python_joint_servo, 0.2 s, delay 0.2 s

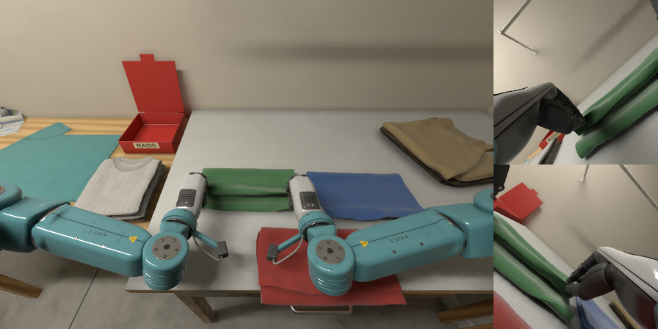R joints 78 37 -108 133 -21 -99 102, 492 -115 885, 64 0 -77, 77 0 64, 0, tips 16 37 125, 21 51 126, 2 48 124. L joints 80 36 -110 132 -19 -99 104, 498 112 886, 64 0 -77, -77 0 -64, 0, tips 17 -42 124, 18 -50 123, 7 -51 125. Torso joints 241. Base. Head 0 45. Camera 177 0 1298, 71 0 -71, 0 -100 0
right.servo_j([1.358, 0.649, -1.893, 2.317, -0.362, -1.730, 1.785])
right.gripper.move(0.000)
right.move_thumb(0.016, 0.037, 0.125)
right.move_index(0.021, 0.051, 0.126)
right.move_middle(0.002, 0.048, 0.124)
left.servo_j([1.400, 0.632, -1.925, 2.297, -0.336, -1.720, 1.817])
left.gripper.move(0.000)
left.move_thumb(0.017, -0.042, 0.124)
left.move_index(0.018, -0.050, 0.123)
left.move_middle(0.007, -0.051, 0.125)
torso.move(0.241)
base.move(0.000, 0.000, 0.000)
head.move(0.001, 0.785)

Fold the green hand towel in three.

right.servo_j([1.362, 0.646, -1.870, 2.330, -0.308, -1.731, 1.770])
right.move_thumb(0.018, 0.062, 0.114)
right.move_index(0.019, 0.037, 0.120)
right.move_middle(0.004, 0.046, 0.122)
left.servo_j([1.405, 0.623, -1.899, 2.298, -0.279, -1.715, 1.803])
left.move_thumb(0.018, -0.061, 0.115)
left.move_index(0.020, -0.044, 0.120)
left.move_middle(0.004, -0.047, 0.122)
head.move(0.001, 0.782)
